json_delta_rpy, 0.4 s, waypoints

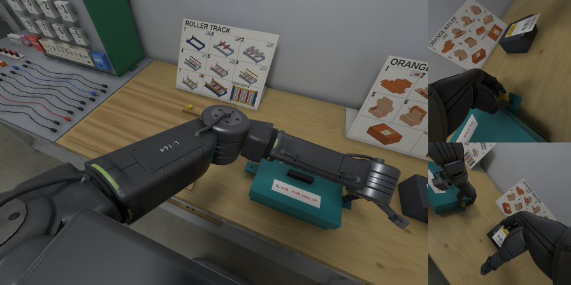R 356 -423 243, 0 0 -100, 97 25 0, 81, tips 13 -10 103, 18 89 104, 3 90 105, -11 90 102, -24 88 86. L 456 -241 84, -2 0 -100, -86 51 1, 10, tips 12 -28 105, 20 -50 105, 5 -51 105, -8 -36 47, -19 -35 43. Base. Head 23 52. Camera 122 26 585, 56 24 -79, 39 -92 0

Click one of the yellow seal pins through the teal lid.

{"right": {"position": {"x": 0.0, "y": 0.1, "z": -0.1}}, "left": {"position": {"x": 0.3, "y": 0.8, "z": -15.1}, "rotation": {"roll": -0.2, "pitch": 0.6, "yaw": 0.0}, "grip": 0.00, "thumb": {"thumb_x": 0.9, "thumb_y": -11.9, "thumb_z": -3.8}, "index": {"index_x": -1.0, "index_y": 5.5, "index_z": -1.9}, "middle": {"middle_x": -0.1, "middle_y": 6.1, "middle_z": -2.7}, "ring": {"ring_x": -0.1, "ring_y": -0.1, "ring_z": -0.2}, "little": {"little_x": 0.3, "little_y": 0.1, "little_z": -0.7}}, "base": {"forward": 0.0, "left": 0.1, "turn_left": 0.0}}
